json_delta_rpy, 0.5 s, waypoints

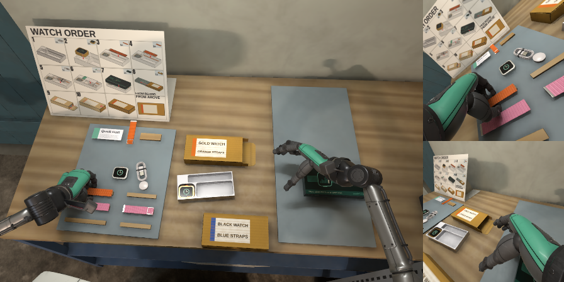R 532 -318 109, -14 62 -77, 98 20 -1, 95, tips 15 -8 124, 21 101 125, 4 102 125, -12 102 122, -28 99 105. L 466 240 24, 1 -1 -100, -100 4 -1, 16, tips 15 -25 124, 15 -68 125, 6 -44 74, -10 -40 66, -21 -39 60. Base. Camera 186 -154 907, 47 4 -88, 6 -100 -2

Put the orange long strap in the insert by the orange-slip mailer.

{"right": {"position": {"x": 0.4, "y": 0.2, "z": -0.1}, "grip": 0.98, "thumb": {"thumb_x": 0.0, "thumb_y": 0.5, "thumb_z": -0.4}, "index": {"index_x": 0.1, "index_y": -0.1, "index_z": 0.0}, "middle": {"middle_x": 0.0, "middle_y": 0.5, "middle_z": 0.0}, "ring": {"ring_x": -0.1, "ring_y": 0.5, "ring_z": 0.0}, "little": {"little_x": -0.5, "little_y": 2.1, "little_z": -1.2}}, "left": {"position": {"x": 0.0, "y": 0.3, "z": -2.1}, "grip": 0.00, "thumb": {"thumb_x": -0.1, "thumb_y": -5.7, "thumb_z": 0.3}, "index": {"index_x": -0.6, "index_y": 7.4, "index_z": 0.2}, "middle": {"middle_x": -0.1, "middle_y": 0.1, "middle_z": 0.0}, "ring": {"ring_x": -0.1, "ring_y": -0.8, "ring_z": -0.5}, "little": {"little_x": -0.5, "little_y": 0.3, "little_z": 0.0}}}
